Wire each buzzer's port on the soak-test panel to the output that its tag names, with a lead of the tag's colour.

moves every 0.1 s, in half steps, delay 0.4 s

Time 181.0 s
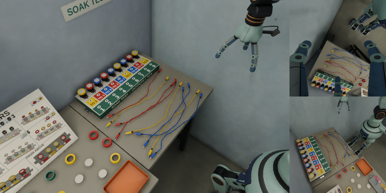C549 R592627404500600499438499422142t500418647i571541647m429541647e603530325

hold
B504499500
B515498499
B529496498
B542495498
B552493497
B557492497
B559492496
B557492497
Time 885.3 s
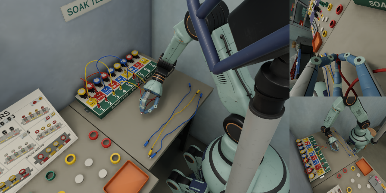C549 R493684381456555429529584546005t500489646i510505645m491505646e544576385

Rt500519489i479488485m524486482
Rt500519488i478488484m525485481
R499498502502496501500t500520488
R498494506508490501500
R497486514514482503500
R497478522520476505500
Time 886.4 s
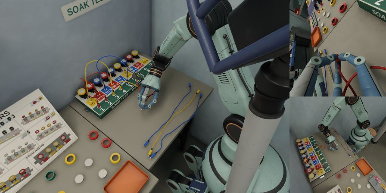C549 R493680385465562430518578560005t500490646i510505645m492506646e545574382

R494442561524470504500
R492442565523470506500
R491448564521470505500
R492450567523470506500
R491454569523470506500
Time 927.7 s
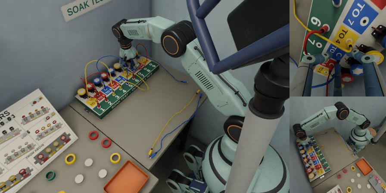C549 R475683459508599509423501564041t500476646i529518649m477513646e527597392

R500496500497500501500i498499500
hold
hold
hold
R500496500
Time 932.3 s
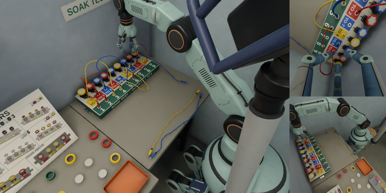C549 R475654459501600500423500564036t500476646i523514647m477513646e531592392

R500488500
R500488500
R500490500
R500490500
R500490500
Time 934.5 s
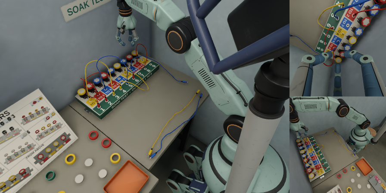C549 R475643459501600500423500564039t500474646i524514647m476514646e531593393

R560452474499488497500
R584478476500488500500
R601504478500488500500
R603528485499488497500
R597546489499488497500
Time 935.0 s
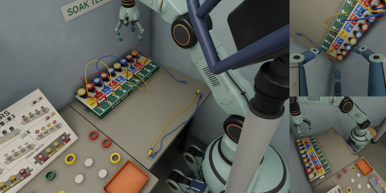C549 R480630453501600500419501559091t500446646i546527647m453527646e535584388

R592556491499488497500
R588564490499488497500
R582568490499490497500
R579576491499488497500
R577576492501488498500
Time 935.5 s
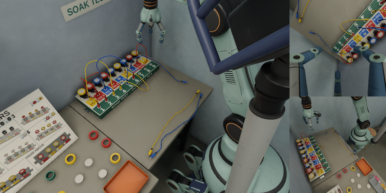C549 R506632448501600500413501549092t500446646i547527647m453527646e552566375

R575578492501488498500
R575578492501488498500
R572582493499488497500
R566582493499488497500
R553584495501490498500
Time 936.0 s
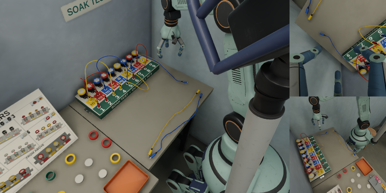C549 R528652446502600500408502539092t500446646i547527647m453527646e560561370

R535576497501494498500
R520560498500496500500
R507538498
R503518499
hold
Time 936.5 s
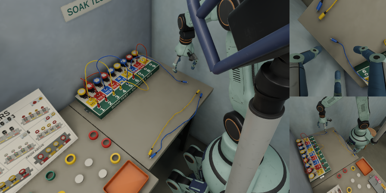C549 R547674444503600500404503529092t500446646i547527647m453527646e562562374

hold
hold
Rt500517500i488493500m511494500
Rt500515501i489494500m510494501
Rt500514501i489494500m510494501
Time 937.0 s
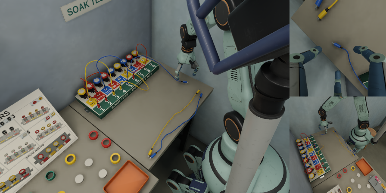C549 R549684443503600500404503527092t500446646i547527647m453527646e561564378

Rt500513500i491495500m509495500
Rt500514500i491495500m509495500
Rt500512499i491495500m509495500
Ri491495500m509495500
Rm508496500
Rt500501500
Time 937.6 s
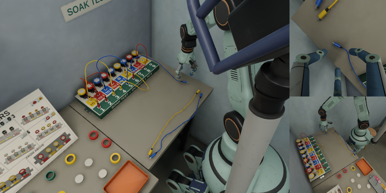C549 R549683443503600500404503527063t500463647i535520647m464521647e561564378

hold
hold
hold
R501506496
R503512491
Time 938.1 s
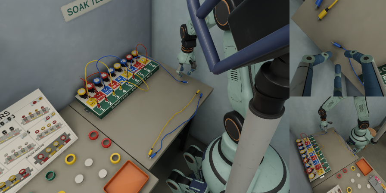C549 R549683443503600500404503527038t500475647i524514647m476514647e561564378

R503522484
R504530482
R505532485500498500500
R504528489
R502522494
R501514498
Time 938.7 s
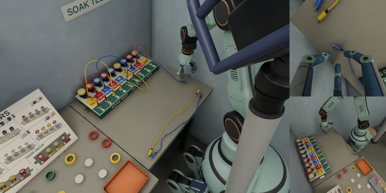C549 R550686441503600500404503527036t500475647i523514647m477514647e561564378

R500506500
hold
hold
Rm501499500
hold
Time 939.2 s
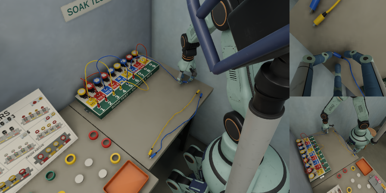C549 R551693439503600500404503526036t500475647i523514647m477514647e560566381

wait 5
Rm501500500
hold
hold
R500508500i492495501m508495500
R500516500
Ri492495500m509495500
R498504499i491495498m507496499
Rt500501500i489494498
Ri492495498
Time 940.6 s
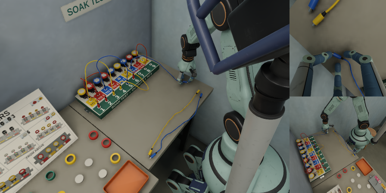C549 R551694439503600500404503526031t500475647i521512648m482511647e560566381

Ri495497499
Rt500502499m503498499
Ri496497497m505498498
Rt500503499m506498498
Ri496497496m508498497
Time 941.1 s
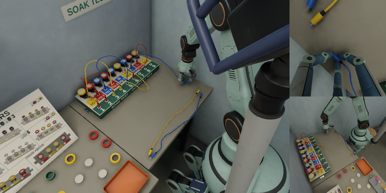C549 R551695439503600500404503526018t500475647i510506647m488506647e560567382

Rt500504499m508498497
R500500500498500495500
R498500499496500486500
R496498501493500477500
R495498502491500470500
